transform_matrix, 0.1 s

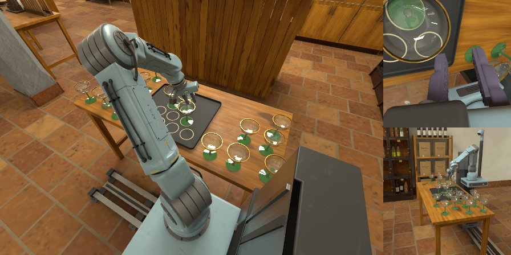R 287 -415 174, -36 -13 -92, -87 -32 39, 27. Base. Camera -23 117 705, 31 -57 -76, -88 -48 0
matrix: 0.345 -0.865 -0.364 0.287 -0.939 -0.319 -0.131 -0.415 -0.003 0.387 -0.922 0.174; gripper: 0.027
base: 0.000 0.000 0.000

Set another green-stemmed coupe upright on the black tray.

matrix: 0.345 -0.864 -0.367 0.235 -0.939 -0.319 -0.132 -0.421 -0.003 0.390 -0.921 0.177
